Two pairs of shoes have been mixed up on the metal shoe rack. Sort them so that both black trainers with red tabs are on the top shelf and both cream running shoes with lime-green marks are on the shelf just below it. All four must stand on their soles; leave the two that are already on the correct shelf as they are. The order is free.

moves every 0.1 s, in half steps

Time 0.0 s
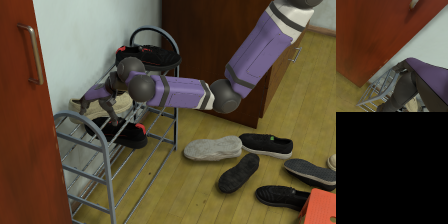C541 R452758540500600500409500542093t515490622i521603619m504605623r487605619l472601598e545728528

hold
R500500506497502503500
R502498514494504505500
R508498530488508510500
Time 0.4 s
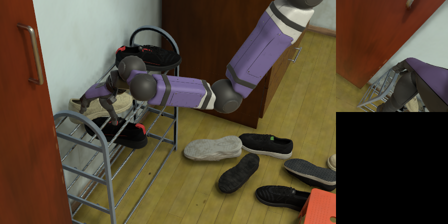C541 R452758541497600497410499544093t515490622i521603619m504605623r487605619l472601598e547728530

R510498542483512517500
R512498551479516521500
R512496551479516521500
R510494549479516521500
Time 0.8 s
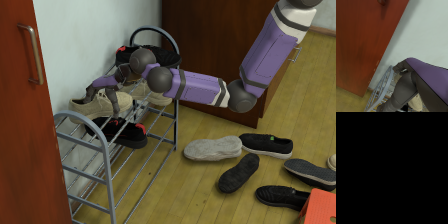C541 R453757551483597484416494554093t515490622i521603619m504605623r487605619l472601598e559734537

R511496546479516521500
R513498546477516520500
R516498552476516521500
R517496559475516524500
